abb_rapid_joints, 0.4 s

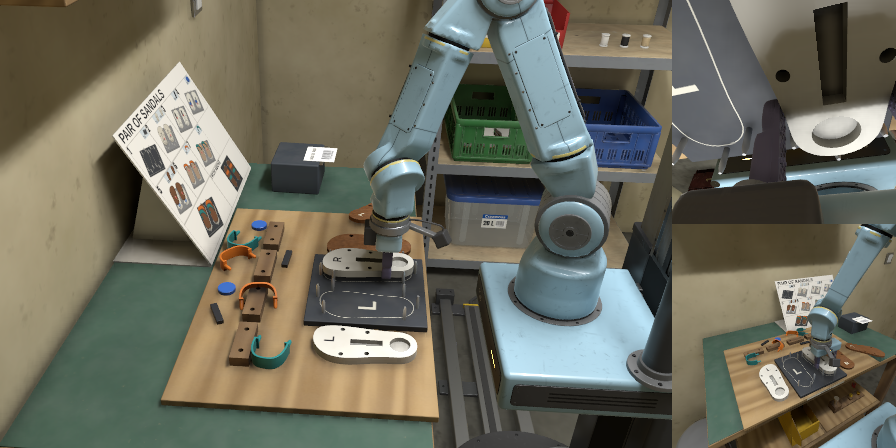R joints 19 20 29 141 -32 26 27, 373 32 51, 1 0 -100, -1 -100 0, 62. Torso joints 509. Camera 412 987 718, 5 -86 -52, -100 -6 2
MoveAbsJ [18.7,20.5,28.6,141.2,-32.3,25.8,26.6], vmax, fine, tool0;
g_MoveTo 62.2;
Set_torso [508.6];

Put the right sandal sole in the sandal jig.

MoveAbsJ [16.4,21.9,26.0,141.7,-34.0,23.3,29.5], vmax, fine, tool0;
g_MoveTo 50.0;
